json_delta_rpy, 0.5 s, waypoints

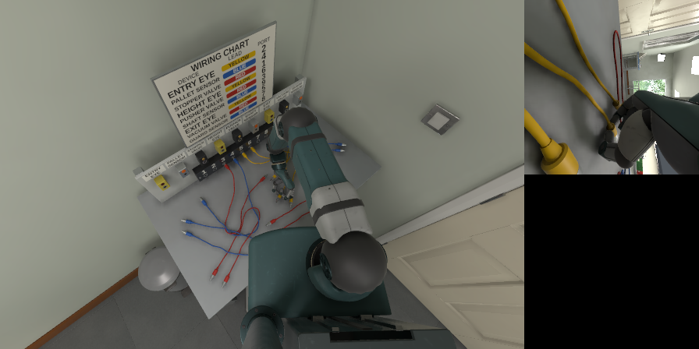R 389 85 1, -51 37 -78, -64 -77 5, 5, tips 17 31 106, 18 59 107, 7 44 74. Camera 5 172 941, 47 -1 -88, -2 -100 0

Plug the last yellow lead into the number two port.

{"arm": {"position": {"x": -0.1, "y": 0.2, "z": 17.0}, "rotation": {"roll": 0.0, "pitch": 0.0, "yaw": -0.1}, "grip": 0.00, "thumb": {"thumb_x": 0.5, "thumb_y": 4.4, "thumb_z": -0.5}, "index": {"index_x": 1.0, "index_y": -5.3, "index_z": -1.2}, "middle": {"middle_x": 0.0, "middle_y": 0.1, "middle_z": -6.1}}}
